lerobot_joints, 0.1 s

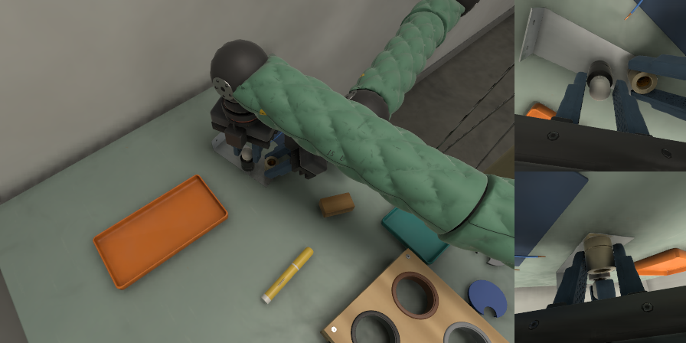R joints 21 7 -50 90 -16 -74 60, 761 79 23, 68 -8 -73, 11 99 0, 30. L joints 37 17 -48 80 38 -96 101, 809 62 50, -1 0 -100, -86 50 0, 31. Torso joints 944. Camera 813 428 586, -3 -51 -86, -100 9 -1
{"right_j1.pos": 20.8, "right_j2.pos": 7.2, "right_j3.pos": -50.4, "right_j4.pos": 90.0, "right_j5.pos": -16.5, "right_j6.pos": -74.1, "right_j7.pos": 59.9, "right_grip.pos": 27, "left_j1.pos": 37.4, "left_j2.pos": 16.9, "left_j3.pos": -48.0, "left_j4.pos": 80.4, "left_j5.pos": 37.5, "left_j6.pos": -95.9, "left_j7.pos": 100.8, "left_grip.pos": 28, "t1.pos": 944.3}

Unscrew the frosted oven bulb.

{"right_j1.pos": 20.7, "right_j2.pos": 7.2, "right_j3.pos": -50.5, "right_j4.pos": 89.8, "right_j5.pos": -16.5, "right_j6.pos": -74.0, "right_j7.pos": 59.9, "right_grip.pos": 0, "left_j1.pos": 37.9, "left_j2.pos": 17.2, "left_j3.pos": -48.8, "left_j4.pos": 80.3, "left_j5.pos": 38.2, "left_j6.pos": -95.4, "left_j7.pos": 100.1, "left_grip.pos": 33, "t1.pos": 945.2}
